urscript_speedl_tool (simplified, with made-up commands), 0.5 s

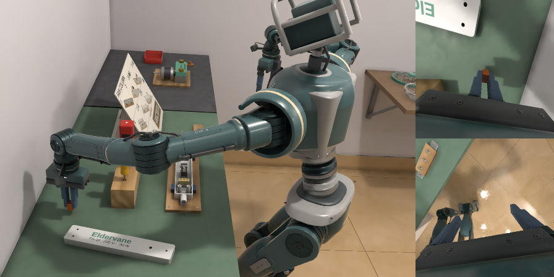R 286 657 1655, -1 100 0, 54 0 84, 110. L -342 824 1035, 0 100 0, -99 0 17, 13. Base. Camera 862, 4 49 87, 100 -8 0

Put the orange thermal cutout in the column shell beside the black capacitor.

right: speedl(in_tool([0.000, 0.000, 0.000, 0.00, 0.00, 0.00]), a=5)
right: rq_move(0)
left: speedl(in_tool([-0.016, -0.158, -0.137, -0.01, 0.00, 0.51]), a=5)
left: rq_move(239)
set_base([0.000, 0.000, 0.000])
